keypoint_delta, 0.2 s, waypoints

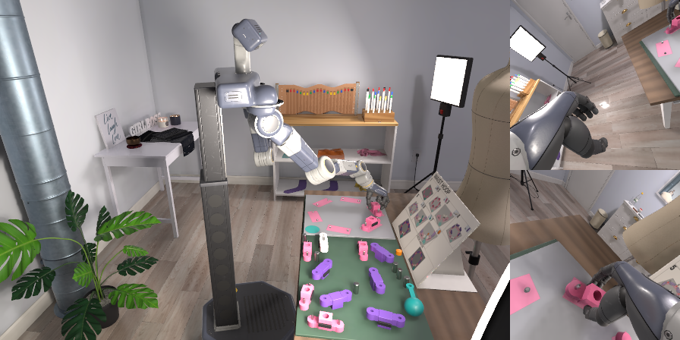R 539 805 1446, 0 100 -1, 100 0 9, 37, tips 15 20 124, 24 71 126, 6 72 125, -10 43 56, -22 42 51. L 157 637 1869, 0 100 0, -98 0 -20, 49, tips 15 -15 124, 21 -79 125, 4 -79 125, -12 -79 122, -28 -81 109. Base. Camera 849, -2 38 93, 100 4 0

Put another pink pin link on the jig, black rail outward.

R500499500492499500509499501t500497500i500505500m500505500r500498503l500500502 L500500500495499499504499501t500500500i500500500m500500500r500500500l500500500 B500500500
